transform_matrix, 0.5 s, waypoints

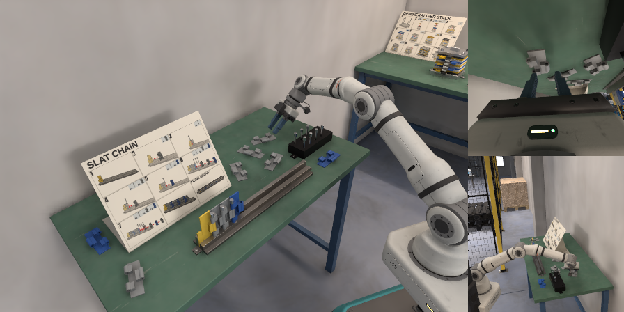R 298 -701 59, 64 5 -77, -7 100 0, 36. Base. Camera 766 409 782, -20 -79 -58, -96 29 -6
matrix: -0.763 -0.070 0.642 0.298 -0.053 0.998 0.045 -0.701 -0.644 0.000 -0.765 0.059; gripper: 0.036
base: 0.000 0.000 0.000

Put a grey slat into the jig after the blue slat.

matrix: -0.769 -0.079 0.634 0.337 -0.066 0.997 0.044 -0.700 -0.636 -0.008 -0.772 0.021
